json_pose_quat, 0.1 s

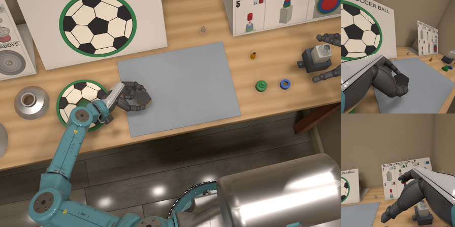R 437 -297 271, 36 72 -59, 92 -36 13, 96, tips 15 -12 123, 21 106 124, 4 106 125. L 494 201 60, -21 -79 -57, -97 26 0, 24, tips 15 -19 124, 15 -73 125, 6 -44 67. Base. Camera 106 194 1352, 24 -5 -97, -22 -98 0
{"right": {"position": [0.437, -0.297, 0.271], "rotation": [0.204, -0.720, -0.527, -0.402], "gripper": 0.096, "thumb": [0.015, -0.012, 0.123], "index": [0.021, 0.106, 0.124], "middle": [0.004, 0.106, 0.125]}, "left": {"position": [0.494, 0.201, 0.060], "rotation": [0.367, 0.540, -0.703, 0.283], "gripper": 0.024, "thumb": [0.015, -0.019, 0.124], "index": [0.015, -0.073, 0.125], "middle": [0.006, -0.044, 0.067]}, "base": [0.000, 0.000, 0.000]}

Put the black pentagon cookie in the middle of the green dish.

{"left": {"position": [0.502, 0.255, 0.060], "rotation": [0.347, 0.592, -0.659, 0.307], "gripper": 0.009, "thumb": [0.015, -0.025, 0.123], "index": [0.016, -0.068, 0.125]}}
